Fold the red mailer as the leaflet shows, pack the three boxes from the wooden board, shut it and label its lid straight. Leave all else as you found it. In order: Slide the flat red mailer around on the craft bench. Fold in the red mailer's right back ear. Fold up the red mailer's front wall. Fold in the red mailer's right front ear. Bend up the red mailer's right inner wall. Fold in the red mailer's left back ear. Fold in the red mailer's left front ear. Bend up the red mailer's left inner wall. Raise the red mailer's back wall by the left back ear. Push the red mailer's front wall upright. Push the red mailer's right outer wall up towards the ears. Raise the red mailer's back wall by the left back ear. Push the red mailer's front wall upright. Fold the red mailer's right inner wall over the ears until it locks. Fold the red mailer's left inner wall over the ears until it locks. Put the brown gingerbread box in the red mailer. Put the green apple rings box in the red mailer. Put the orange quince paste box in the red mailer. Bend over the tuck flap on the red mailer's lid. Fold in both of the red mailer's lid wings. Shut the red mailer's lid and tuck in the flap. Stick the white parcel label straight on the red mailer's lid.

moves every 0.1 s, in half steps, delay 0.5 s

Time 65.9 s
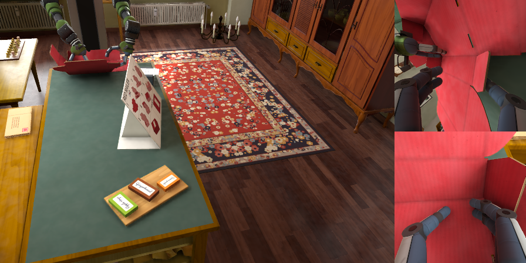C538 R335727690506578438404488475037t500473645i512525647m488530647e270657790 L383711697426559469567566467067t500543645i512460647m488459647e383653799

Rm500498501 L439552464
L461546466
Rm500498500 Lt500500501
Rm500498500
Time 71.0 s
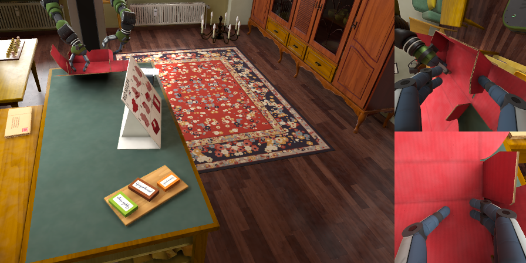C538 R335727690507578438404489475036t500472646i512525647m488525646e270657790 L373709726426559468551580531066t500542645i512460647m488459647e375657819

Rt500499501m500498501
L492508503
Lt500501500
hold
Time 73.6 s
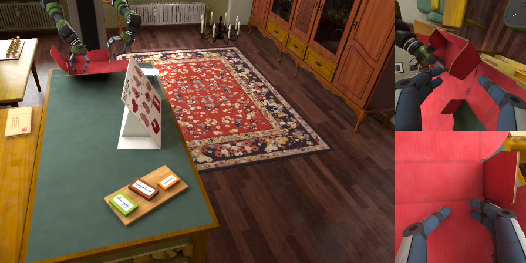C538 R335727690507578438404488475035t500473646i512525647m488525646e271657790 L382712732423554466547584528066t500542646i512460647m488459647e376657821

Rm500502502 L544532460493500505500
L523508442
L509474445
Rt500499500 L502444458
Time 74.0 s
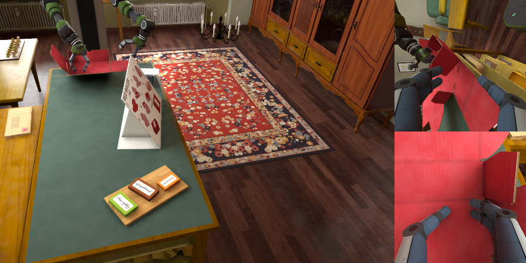C538 R335727690507578438404488475035t500473646i512525647m488526646e271657790 L397721743418543463538590520066t500542646i512460647m488459647e379657820

L492412475
L481388484
L463378487
L447376485
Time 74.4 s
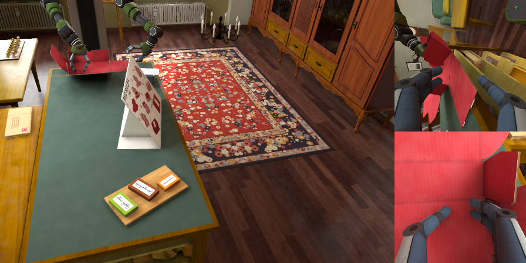C538 R336727690507578438404488475035t500473646i512525647m488526646e271657790 L406727739416537461534593515066t500542646i512460647m488459647e389655810

Rt500499501 L428386479
Rm500503502 L414396476
L398412473
L386428470
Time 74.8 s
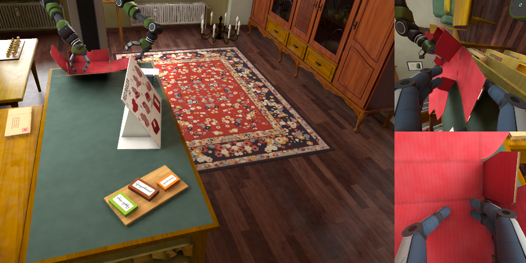C538 R335727690506578438404488475035t500473645i512525647m488526646e271657790 L405714735416538461535593516066t500542646i512460647m488459647e385656813

L377448467t500498499
L373466464
L369488464
Rt500499502 L371508464
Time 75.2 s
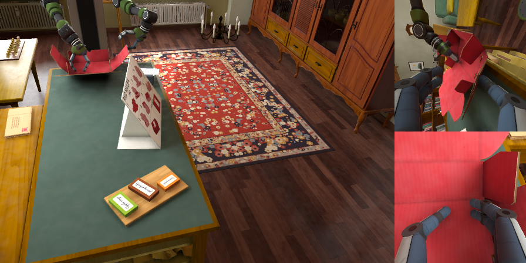C538 R335727690506578438404488475035t500473645i512525647m488526646e271657790 L396698733416538461535592516067t500543646i512459647m488459647e381657817

L379526467
Rm500504502 L396534470
L428528479
Rt500498501m500503502 Lt500500501
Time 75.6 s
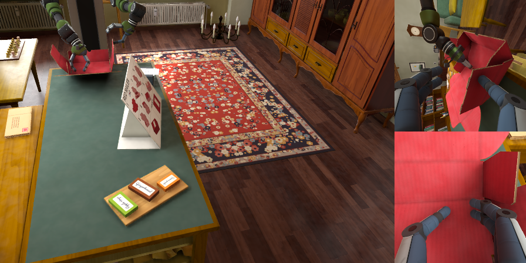C538 R335727690506578438404488475035t500473645i512525647m488526646e271657790 L376688727416538461535592516066t500542645i512460647m488459647e375657822

hold
hold
Rt500497501
hold
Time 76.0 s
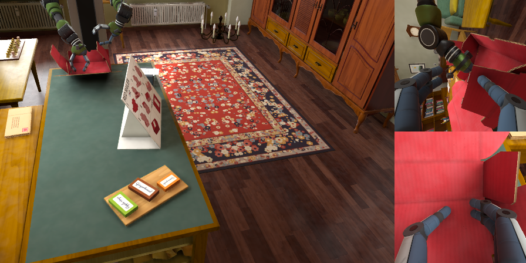C538 R336727690506578438404488475035t500474646i512525647m488526647e271657790 L359690723416538461535592516065t500542645i512460647m488459647e374657823

hold
R489534507t500497501
L502500498t500501500
Rt500496501m500502501 L528490505
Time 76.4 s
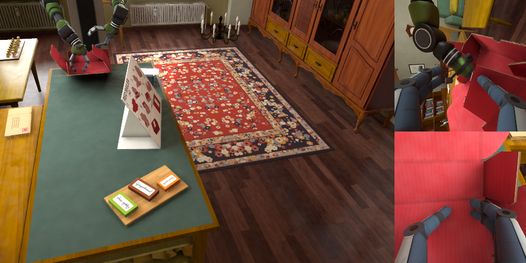C538 R335727690506578438404488475035t500474646i512525647m488526647e271657790 L355692722416538461534593516065t500541646i512460647m488459647e373657824

L559478513
L596472523
R489534507 L622474529
Rm500503502 L635490536
L637510543t500501500
L627534558t500501500
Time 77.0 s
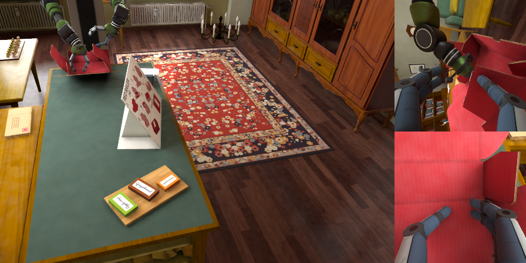C538 R335727690506578438404488475035t500473645i512525647m488526647e271657790 L356692723416538461534593516065t500541646i512460647m488459647e373657824

L612550570
L579552582502498500500
Rt500496501 L547544583504494500500t500499500
L512530561512484503500
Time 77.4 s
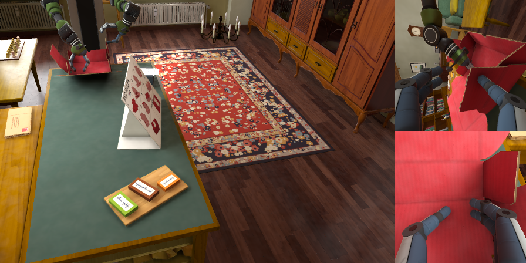C538 R335727690507578438404488475035t500473645i512525647m488526646e271657790 L377688728416537461534593515066t500542646i512460647m488459647e375657821

L491514533520474506500
L480502502525466508500
L477498486529462509500
Rm500504502 L478496478529460509500
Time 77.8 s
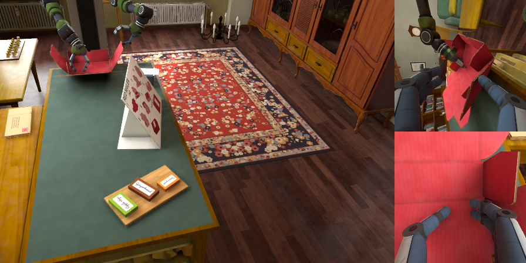C538 R335727690506578438404488475035t500473645i512525647m488526646e271657790 L392695738416537461533593516066t500543646i512460647m488459647e376657822

L480498476529458511500
Rt500496502 L482498474529460511500
L484498474527460511500
L486498473527462509500
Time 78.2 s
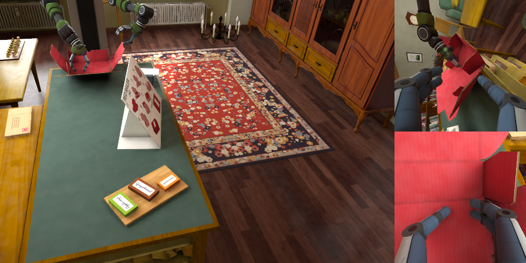C538 R335727690506578438404488475035t500473645i512525647m488526646e271657790 L391697744421539453528592529066t500542646i512460647m488459647e372657827

L487500471527460509500
Rm500504502 L489502469529460511500
R489534507506502505500 L489502469529458511500
R491536511506512505500 L491502467529458511500
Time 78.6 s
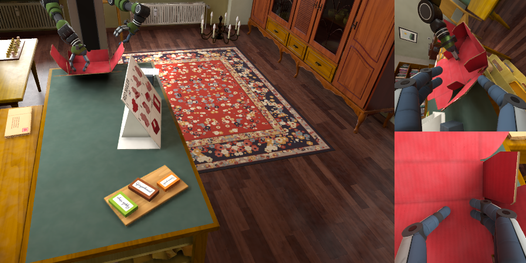C538 R335727690506578438404488475035t500473645i512525647m488526646e271657790 L388696740431543442512586550066t500542646i512460647m488459647e370657830

R493536513506522505500 L491504467527458509500
R492536517506532505500 L493504465527458509500
R494536518506536503500 L493506465529458509500
R494536520506538503500 L493506465529458511500
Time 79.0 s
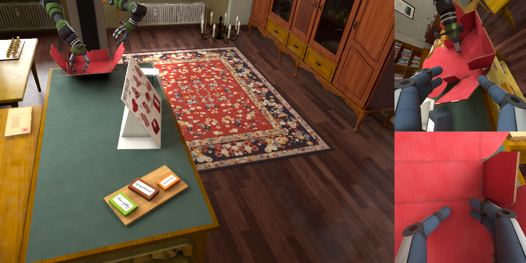C538 R335727690506578438404488475035t500473645i512525647m488526647e271657790 L387697736442550435496578563066t500542646i512460647m488459647e370657830

R494536520506538503500m500499501 L491506465529460511500
R494536518506528503500m500497500 L491506465527460511500
Rt500494502m500496500 L493506463525462508500
Rm500495500 L493506463525460508500
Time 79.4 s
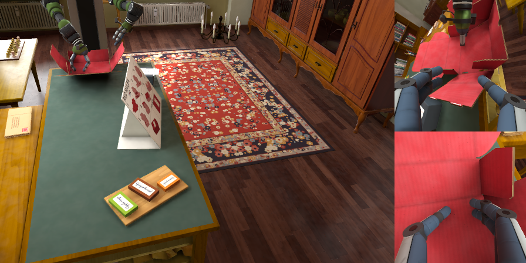C538 R335727691498578438402487488037t500474645i512525647m488530648e271657790 L386697731455557431477567571066t500542646i512460647m488459647e371657829

R489534509m500494500 L493506463527460509500
Rt500493502m500493500 L492506461529458509500
R489534507506502503500 L490508459529458509500
Rt500492501m500492499 L492508459529458509500
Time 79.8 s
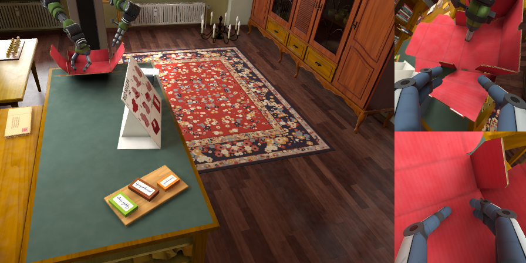C538 R336727692488578439401488504037t500474645i512525647m488531647e272657790 L385698725467566432458554573066t500542646i512460647m488459647e372657827

Rm500492499 L492508459527458509500
Rm500491499 L492508459527458511500
Rm500491499 L492508457527458509500
R491534507t500493502m500490499 L492508457529458509500
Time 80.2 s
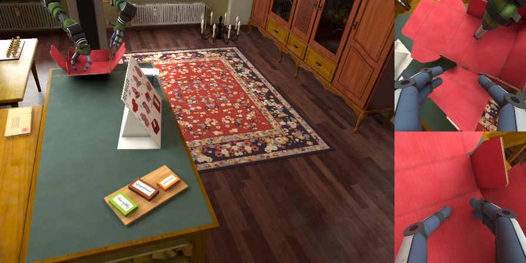C538 R336727693488578439401488505036t500474645i512525647m488530647e272657790 L384699721477573436442543569066t500542646i512460647m488459647e374657824

L492508457529458509500
Rm500489499 L492508457529458509500
Rt500493503 L492508457529458509500
Rm500488499 L492510457529458511500
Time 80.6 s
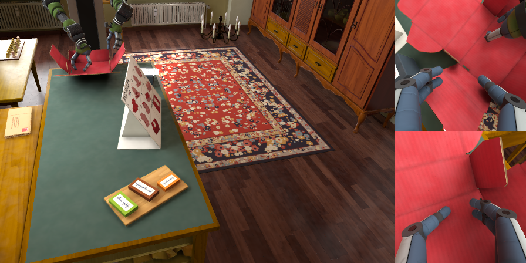C538 R336727693487578439401488505037t500473645i512525647m488529647e272657790 L383700714488582445424528558066t500542646i512460647m488459647e376657816

L494508457527458511500
Rm500487498 L496508457527458509500
L498508458527458509500
Rm500486497 L498508460527460509500
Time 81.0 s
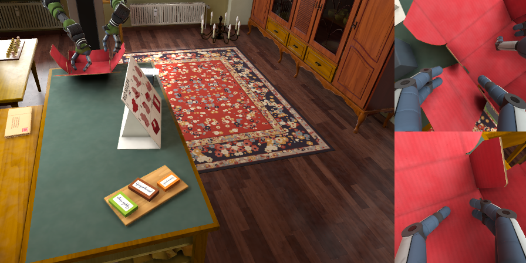C538 R336727693487578439401488505037t500473645i512525647m488529647e272657790 L382702709495589455412518545066t500542646i512460647m488459647e377656809

L501508462527460509500
Rm500485497 L503508464527460509500
L507508463527460509500
L509510463527460509500
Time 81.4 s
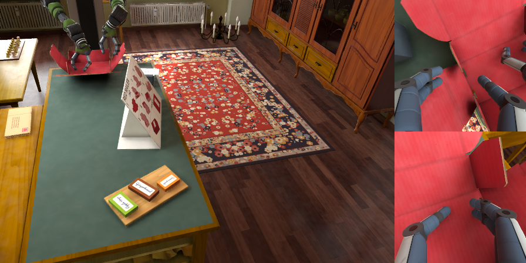C538 R336727693488578439401488505037t500473646i512525647m488529647e272657790 L381703703499595468404508526066t500542646i512460647m488459647e379654800

Rt500492502 L511510463527458509500
Rm500487497 L513508467525460508500
L513506471524464506500
Rm500487497 L508504479516476505500
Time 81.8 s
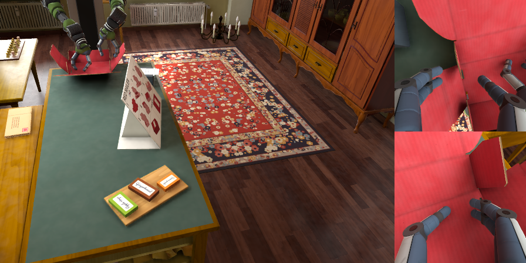C538 R336727693488578439401488505036t500473646i512525647m488527647e272657790 L381704697500599483400501505066t500542646i512460647m488459647e380650791

L505504486
Rm500491498
Rm500491499
Rm500492499
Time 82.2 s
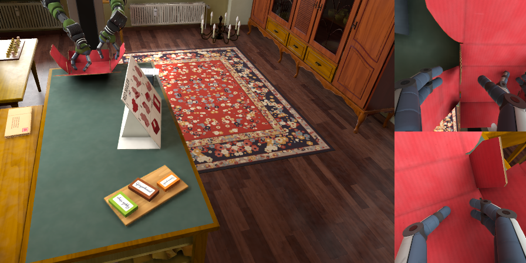C538 R336727693488578439401488505034t500473646i512525647m488523646e272657790 L383706692497600499402497480066t500542646i512460647m488459647e383645779

hold
Rm500493499
Rm500494500
L500504498t500495500i500505500m500505500
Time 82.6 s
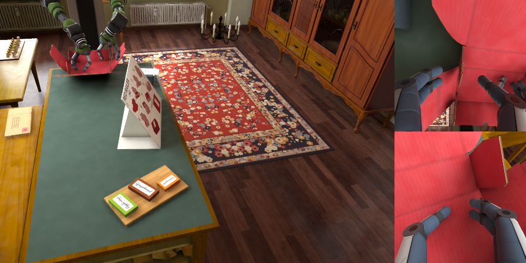C538 R336727693488578439401489505034t500473646i512525647m488523646e271657790 L384706690496600503403497474066t500542646i512460647m488459647e384643777

Rt500491502m500495500 L500508498500502500500
L500512496500504500500t500495500i500505500m500505500
Rm500496500 L500516496500506500500t500495500i500505500m500505500
L500518496500506500500t500495500i500505500m500505500
Rm500497501 L500520496t500495500i500505500m500505500
Rm500498501 L498520498t500495500i500505500m500505500
L498520498500502500500t500495500i500505500m500505500
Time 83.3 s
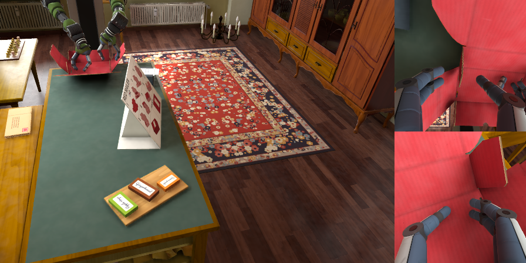C538 R336727693488578439401488505034t500473646i512525647m488523646e272657790 L384706690496600502403497475058t500538646i512463647m488463647e384643777

Rm500499501 L498520500t500495500i500505500m500505500
L500520500t500495500i500505500m500505500
Rm500500501 L500520498t500495500i500505500m500505500
L500520498t500495500i500505500m500505500
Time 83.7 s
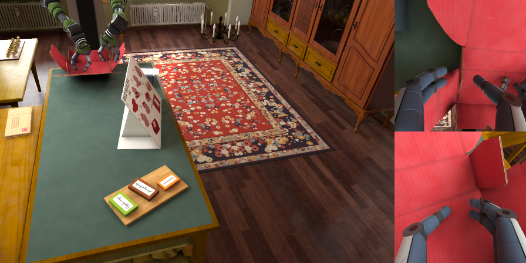C538 R336727693488578439401488505034t500473646i512525647m488523646e272657790 L384709690496600502403497478048t500533646i512468647m488468647e384642776

Rt500490502m500501501 L500520498t500495500i500505500m500505500
L500520498t500495500i500505500m500505500
Rm500502502 L500520500t500495500i500505500m500505500
L500518500t500495500i500505500m500505500
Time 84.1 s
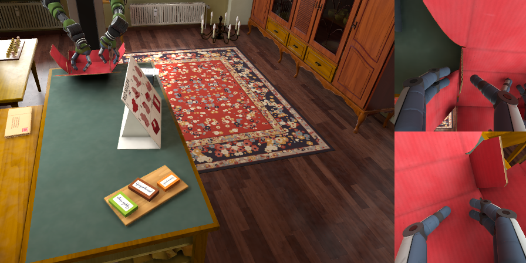C538 R336727693488578439401488505034t500473645i512525647m488523646e272657790 L383712690496600503402497478035t500526646i512475647m488474647e384642775

Rm500503502 L498520500t500495500i500505500m500505500
L498520498t500495500i500505500m500505500
Rt500489502m500504502 L498518498t500495500i500505500m500505500
L500518498t500495500i500505500m500506500
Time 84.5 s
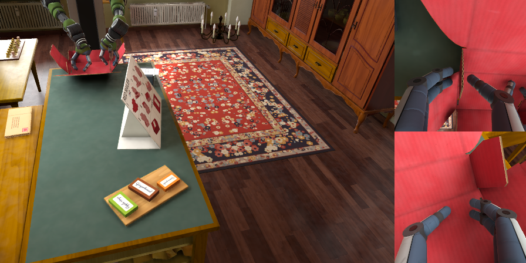C538 R336727693488578439401488505034t500474645i512525647m488524646e272657790 L383715690496600503402497478023t500520646i512480647m488480647e384641774

Rm500505502 L500514500t500495500i500505500m500506500
Lt500495500i500505500m500506500
Rm500506502 L500506500t500495500i500505500m500506500
Rt500488502 Lt500495500i500506500m500506500
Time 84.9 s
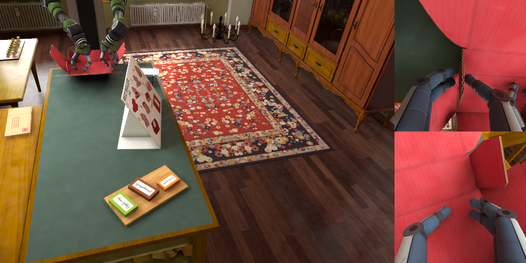C538 R336727693488578439401488505034t500474645i512525647m488524646e272657790 L383718690496600502402497478013t500515646i512485647m488485647e385641774

Rm500506503 Lt500497499i500502499m500503499
Rm500507503 Lt500494496i500504497m500505497
L498502504502496500500t500491495i500506497m500507496
Rm500508503 L493498511506492501500t500491495i500506497
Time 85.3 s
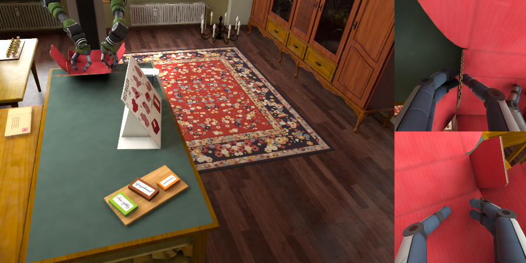C538 R336727693488578439401488505034t500474645i512525647m488524646e272657790 L383719690496600502402497478002t500509646i512491647m488491647e385641773

Rt500487502 L488496519510486501500t500491496m500508497
Rm500509503 L484498525514480501500i500506497
L486500521512480501500i500506498
L489500515
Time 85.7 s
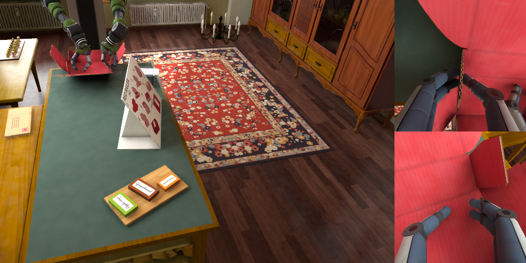C538 R336727693487578439401488505034t500474645i512525647m488524646e272657790 L383720690496600502402497478000t500508645i512492646m488492647e385641773

Rm500510503 L493502509
Rt500486503m500510504
Rm500511504 Li500505498m500510495
hold
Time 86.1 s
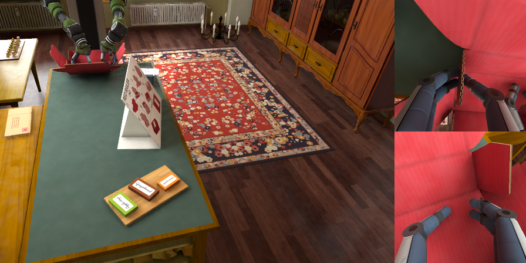C538 R336727693487578439401488505034t500474645i512525647m488524646e272657790 L382719693495600507405498469000t500508645i512493646m488491647e384643776

hold
Rt500485502m500512503 Lt500484492i500511496m500515492
L498502502500498500500t500475484i500519491m500523487
Rm500513503 L495504506490496499500t500471481i500522489m500526485
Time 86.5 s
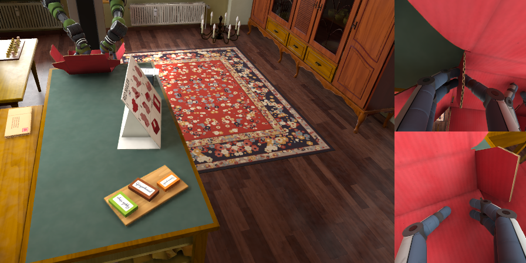C538 R336727693487578439401488505034t500474645i512525647m488524646e272657790 L381719694495600508406498466000t500508645i512493646m488491647e383643777

L493506513478492496500
Rt500484503m500514504 L488508519467490493500m500526485
L486512525459488490500
L486516527453486490500
Rm500515503 L485520529451486491500
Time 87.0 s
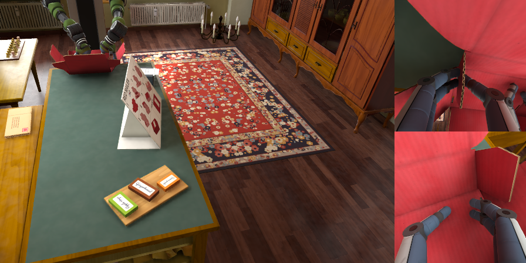C538 R336727693487578439401488505034t500474645i512525647m488524646e272657790 L381719694495600508406498466000t500507644i512493645m488492647e383643777

Rt500483502 L487522529451488491500
Rm500516503 L487526527451490491500
L489528527451492491500
Rm500517503 L490530525451494491500
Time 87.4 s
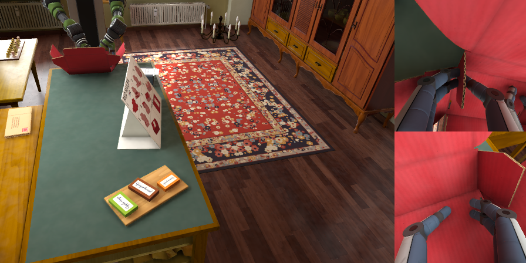C538 R336727693487578439401488505034t500474645i512525647m488524646e272657790 L380719696499600490408496462000t500507644i512493645m488492646e380650789

L492532523453496492500
L492532521459498492500
L495528514470500493500
Rt500489502m500502501 L497522508i500520491m500526485
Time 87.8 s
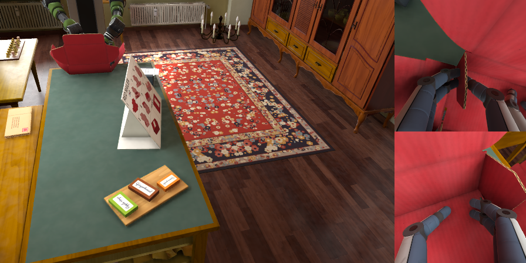C538 R336727693487578439401488505034t500473645i512525647m488524646e272657790 L378721700507592461410489458000t500507644i512493645m488493646e375656812

R489536505506500505500t500491502m500497500
Rt500493502m500494500
Rt500495502m500491499
Rt500496502m500489499
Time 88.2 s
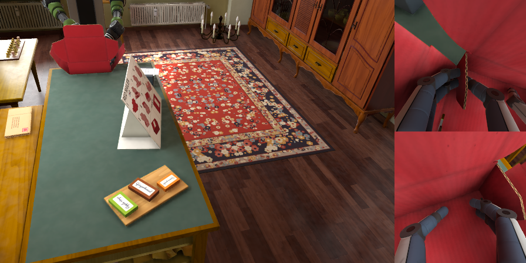C538 R336727693488578439401489505046t500468646i512525647m488538649e272657790 L377723703512580441410483459000t500507644i512494645m488492646e373657823

Rt500498502m500487498
Rt500499502m500486498
R500504496500500500500t500500502m500486498
Rt500501501m500487498
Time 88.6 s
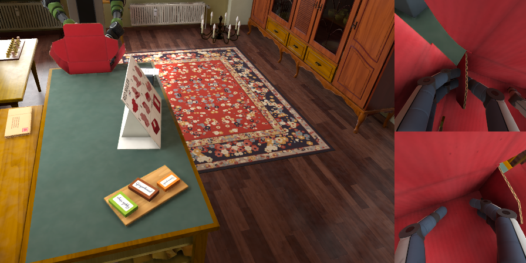C538 R336727693489578438401490505049t500466646i512525647m488539649e271657790 L377723703513577437410483460000t500507644i512494645m488492646e373657826

Rt500502500m500489498
Rt500503500 Li500522488m500524486
Rt500503499
Rt500503499m500499500
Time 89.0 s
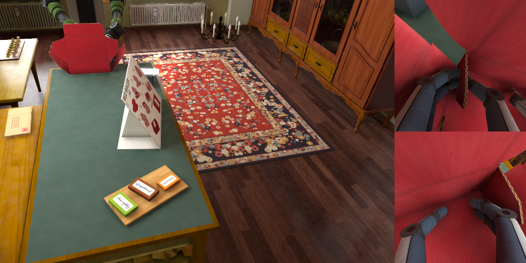C538 R336727693490578438401491505043t500467647i512525647m488530647e271657791 L377723703513577437410483460000t500507644i512494645m488492646e373657826

Rt500504499m500505501
R500500500500500500500m500506501
Rt500503499m500508502
Rt500501499m500508502
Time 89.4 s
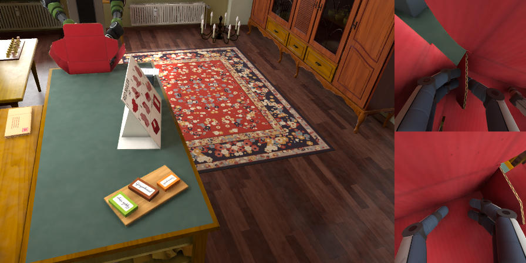C538 R336727693490578438401491505037t500469647i512525647m488520645e271657791 L377723703513577437410483460000t500507644i512494645m488493646e373657826

Rm500506501
Rm500505501
Rt500491500i500509500m500513500 L500518502502504502500
Rt500485500i500516500m500520499 L498520502500508502500
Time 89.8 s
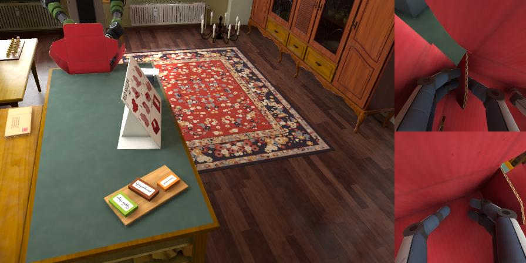C538 R336727693490578438401491505034t500473646i512525647m488523646e271657791 L377723703513577437410483460000t500507644i512494644m488493646e373657826

Rt500486500i500514500m500518499 L498520502500510502500
Rm500506500
Rm500499500 L498520500
Rm500496500
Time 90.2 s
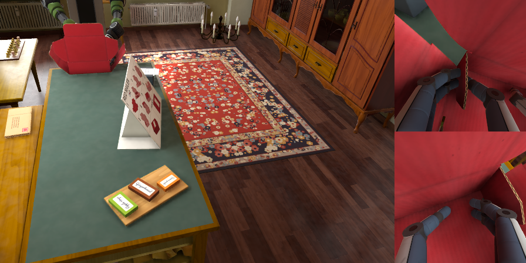C538 R336727693490578438401491505037t500473645i512526647m488528647e271657791 L377723703513577437410483460000t500507644i512494644m488493646e373657826

hold
L498520502
hold
hold
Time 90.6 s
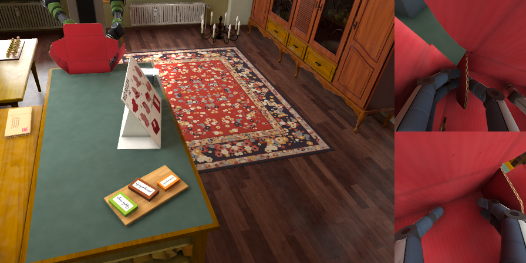C538 R336727693490578438401491505066t500459645i512540647m488545647e271657791 L377723703510576436408482464000t500507644i512494644m488493646e373657826

hold
R498502500
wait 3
R500492502 L498522500502508502500
R502482504 L496522500500512502500
R503464514500498500500 L496524500500512502500
R505452529498494500500
R506450549496482502500
R508456565492470503500 L498522502504502502500
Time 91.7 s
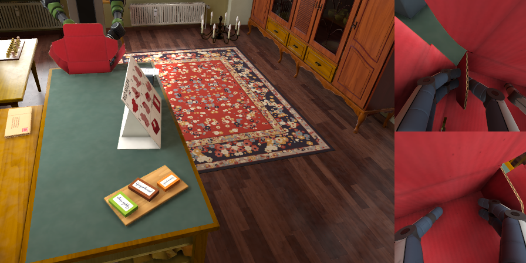C538 R336727693490578438401491505066t500458645i512540647m488542646e271657791 L377723703510576436408482464000t500507644i512494644m488493646e373657826

R509470575489462505500
R513480576488458505500
R513486574488456505500
R513488574488454505500
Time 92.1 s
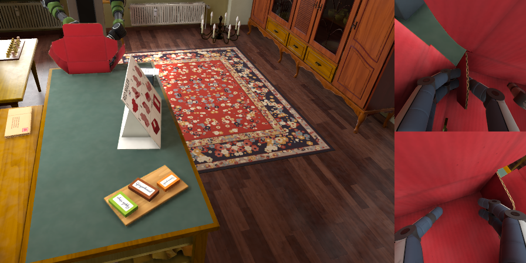C538 R337723695490578438400491504066t500458645i512540647m488542646e269657793 L377723703507575434407481469000t500507644i512494644m488493646e373657825

R511482579488452505500
R510474585488452505500
R510466591489452505500
R510460593489454507500
